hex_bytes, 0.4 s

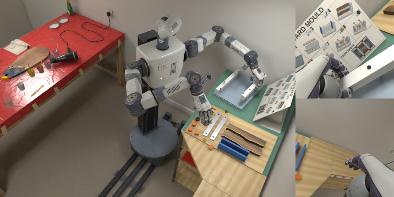R 302 1074 856, 0 100 0, 53 0 -85, 96, tips 15 -12 123, 21 106 124, 4 106 125, -13 107 122, -28 104 102. L 798 1319 1337, 0 100 0, -73 0 68, 24, tips 15 -28 124, 25 -67 125, 7 -68 125, -10 -43 56, -22 -41 51. Base. Camera 2296, 1 74 67, 100 -1 0

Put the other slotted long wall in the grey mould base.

80080080080080080000080080080080080080080080080080080080080080080081A7F08B07FE82A7C8E77800800800800800800800800800800800800800800800800800800
